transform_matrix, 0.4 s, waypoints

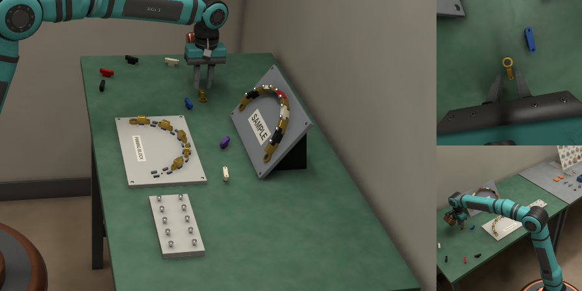R 667 432 44, 0 0 -100, -94 -33 0, 26. Camera 738 -1436 1027, 0 84 -54, 99 6 9
matrix: 0.333 -0.943 -0.001 0.667 -0.943 -0.333 -0.003 0.432 0.003 0.002 -1.000 0.044; gripper: 0.026

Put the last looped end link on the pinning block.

matrix: 0.332 -0.943 -0.001 0.666 -0.943 -0.332 -0.003 0.432 0.003 0.003 -1.000 0.022
